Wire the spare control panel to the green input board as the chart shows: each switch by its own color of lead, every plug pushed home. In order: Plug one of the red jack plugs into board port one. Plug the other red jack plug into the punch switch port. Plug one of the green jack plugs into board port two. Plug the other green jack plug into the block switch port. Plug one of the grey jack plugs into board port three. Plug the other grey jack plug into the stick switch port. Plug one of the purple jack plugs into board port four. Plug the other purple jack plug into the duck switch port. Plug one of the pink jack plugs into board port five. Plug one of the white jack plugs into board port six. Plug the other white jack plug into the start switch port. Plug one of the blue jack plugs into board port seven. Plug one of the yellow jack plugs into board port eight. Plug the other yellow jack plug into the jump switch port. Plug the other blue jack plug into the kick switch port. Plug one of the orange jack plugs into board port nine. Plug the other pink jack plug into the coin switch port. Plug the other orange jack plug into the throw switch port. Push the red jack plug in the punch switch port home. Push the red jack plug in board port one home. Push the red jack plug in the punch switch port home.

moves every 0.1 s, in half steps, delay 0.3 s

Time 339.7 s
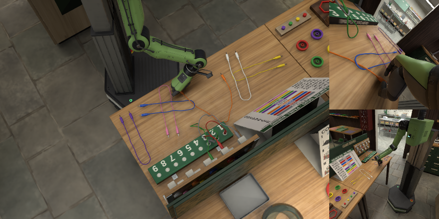C569 R493921438492599508423499436009t517530607i518564608m506544574r490541566e453838463

R498504500
hold
hold
hold
R500506500t500505500i500496501
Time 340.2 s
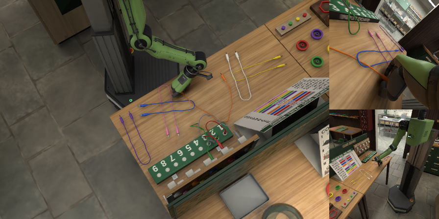C569 R494923438493599509423500436008t517530606i518564607m506544574r490541566e455838464

hold
hold
Ri500496501
hold
Rt500501500i500496501
Rt501501498i501498499
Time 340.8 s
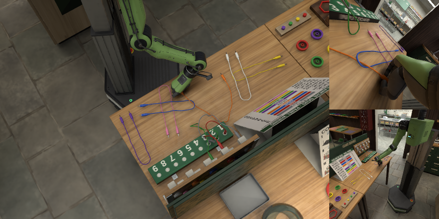C569 R493923438492599509423500436003t517535606i518561607m506544574r490541566e455838464

Rt502509494i502491495m500500497r500500498
R502504502t502516490i503485491r500500497
Rt502517490i503484491m500500497
Ri503483491m500500497r500500497
R500498502t502516492m500500497r500500497
